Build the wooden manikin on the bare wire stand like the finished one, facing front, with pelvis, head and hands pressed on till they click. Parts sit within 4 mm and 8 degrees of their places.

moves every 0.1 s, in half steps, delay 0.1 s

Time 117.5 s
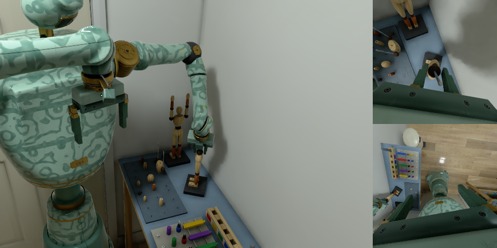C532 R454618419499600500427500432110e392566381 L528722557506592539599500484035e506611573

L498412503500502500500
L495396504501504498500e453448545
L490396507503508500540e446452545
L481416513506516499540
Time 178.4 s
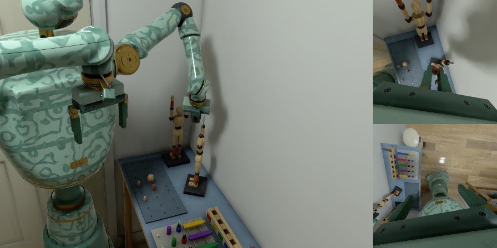C532 R454618419500600500427500432110e392567382 L524682559505592539599500488014e495575576

L537470504
L519486518500504497500
L508496516
L503498507500500500500
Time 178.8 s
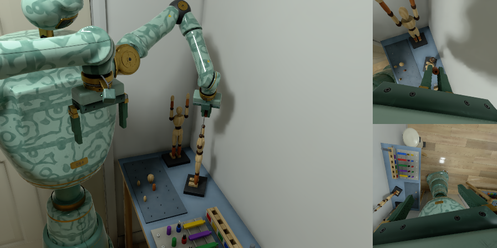C532 R454618419500600500427500432110e392567382 L531676560507592539599500484014e493573577

hold
hold
hold
hold
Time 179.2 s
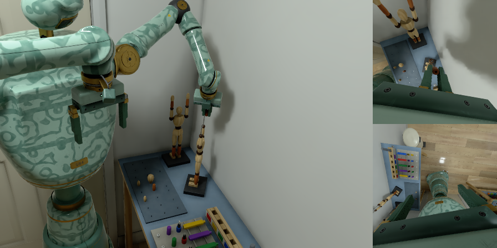C532 R454618419500600500427500432110e392567381 L531676561506592539599500484014e493573576

hold
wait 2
L495502514
L491504526
L490504527
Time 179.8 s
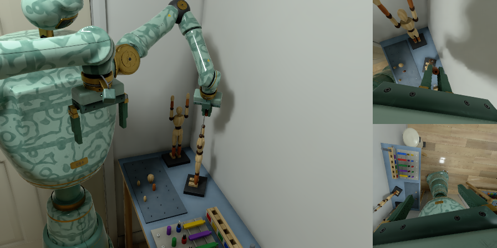C532 R454618419500600500427500432110e392567381 L530677562506592539599500484014e492573577

L493504520
L497508510
L499512504
L500514500
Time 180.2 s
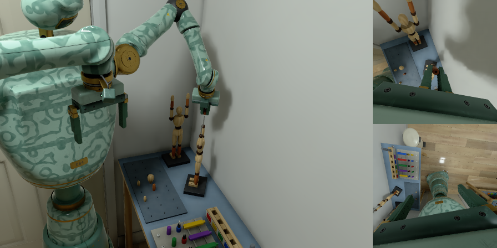C532 R454618419500600500427500432110e392567381 L529678566506592539599500484014e492573577

L500514500
L498510499
hold
hold
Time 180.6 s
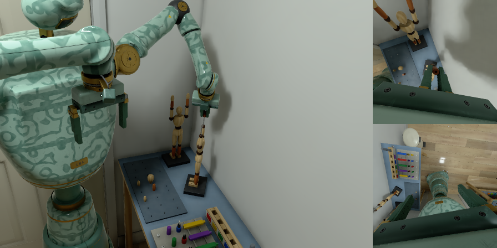C532 R454618420500600500427500432110e392567381 L529681566506592539599500484014e493574577

hold
L499508502
L499520502
L500536500
L500546500
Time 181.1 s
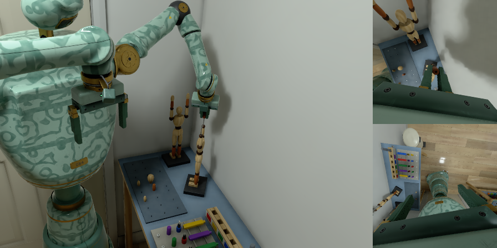C532 R454618419500600500427500432110e392567381 L529684566506592539599500484014e495577577

L500540500
L500524500500500500510
L498510499500500500506
L498504499
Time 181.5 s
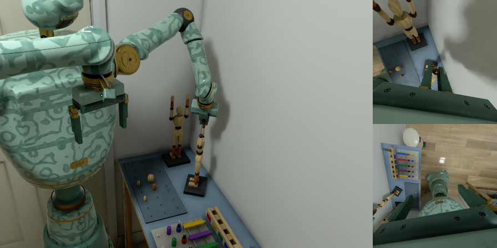C532 R454618420500600500427500432110e392567381 L529691566506592539599500484024e498582577

hold
hold
hold
L500484500
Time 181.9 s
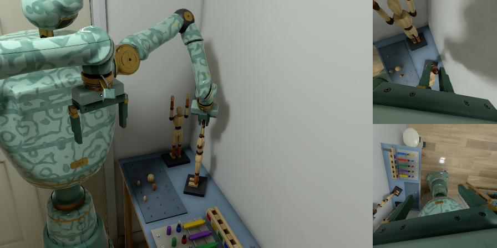C532 R454618419500600500427500432110e392567381 L529692566506592539599500484020e498582577

L498466499e482476504
L490446490500498500500e475464504
L481434479500494500508e473456500
L466452466500484500500e486468495
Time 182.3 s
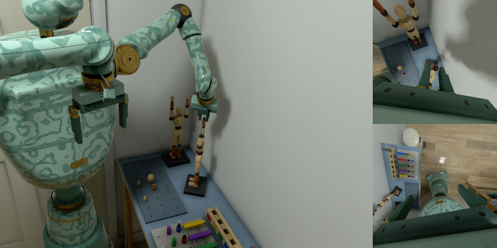C532 R454618420500600500427500432110e392566382 L528681564506592539599500486028e493575577

L447488457500474500500e506494492
L435528454500468500500
L429558455499466502500
L431576463499468502500
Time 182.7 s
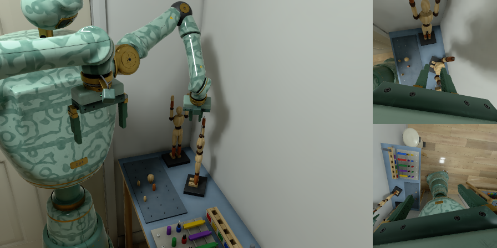C532 R454618419500600500427500432110e392566381 L515685554498592539600500507028e498579575

L438586470500472500500
L445592478500476500500
L448594480500478500500
L450594481499478502500
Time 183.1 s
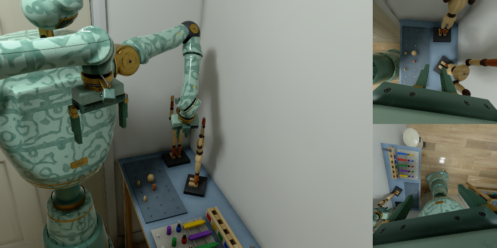C532 R454618419500600500427500432110e392566381 L502705549490592538597500526028e506598574

L450596484499480502500
L452596485498482499500
L453596486498482499500
L455596488500482500500
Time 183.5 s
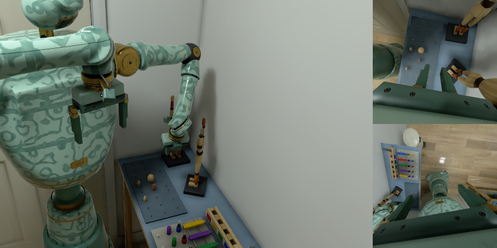C532 R454618419500600500427500432110e392566381 L492726546484592536592500539028e507619572

L458598487500482500500
L455600488500482500500
L456598489498484499500
L458594490498484499500
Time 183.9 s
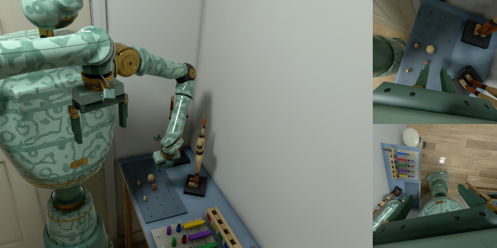C532 R454618419500600500427500432110e392566381 L482747544480592534586500551028e502639568

L463586491498486499500e474568474
L473564493498490499500
L485540494498494499500
L491518499500496500500
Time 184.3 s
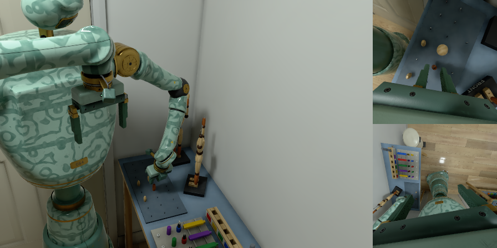C532 R454618419500600500427500432110e392566381 L476762543478592532582500558028e498650564

hold
hold
hold
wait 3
L502510504
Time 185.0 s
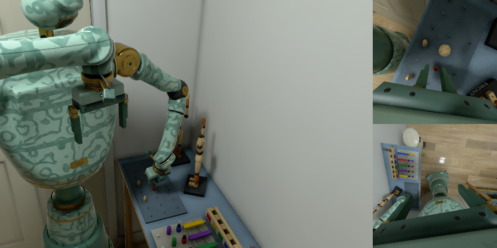C532 R454618419500600500427500432110e392566381 L476762543477592532581500558028e497651563

L505522506
L504534505
L503540502
L502534501
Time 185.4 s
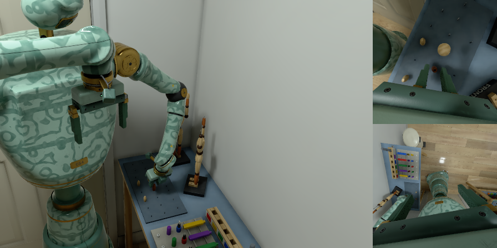C532 R454618419500600500427500432110e392566381 L477768544477592532581500558028e495655561

L500524500
hold
L500502500
hold
